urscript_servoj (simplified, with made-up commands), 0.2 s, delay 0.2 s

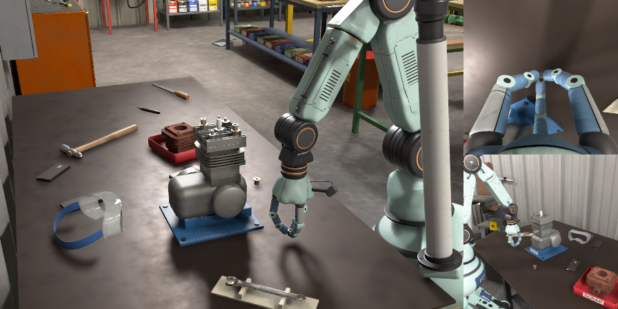R joints -38 3 139 -13 31 -19, 218 185 28, 0 -1 -100, 37 93 -1, 8, tips 0 -11 146, 11 6 146, -11 6 146. Torso joints 207. Base. Camera -22 1242 711, 32 -86 -41, -94 -34 0
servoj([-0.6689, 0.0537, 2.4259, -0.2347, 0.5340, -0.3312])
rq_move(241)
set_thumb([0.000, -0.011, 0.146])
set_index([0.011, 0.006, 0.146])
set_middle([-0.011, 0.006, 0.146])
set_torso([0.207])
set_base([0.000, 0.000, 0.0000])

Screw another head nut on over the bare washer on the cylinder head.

servoj([-0.6535, -0.1068, 2.3293, -0.1651, 0.7808, -0.7361])
rq_move(255)
set_thumb([0.000, -0.005, 0.143])
set_index([0.002, 0.001, 0.141])
set_middle([-0.002, 0.001, 0.141])
set_base([0.000, 0.000, 0.0004])
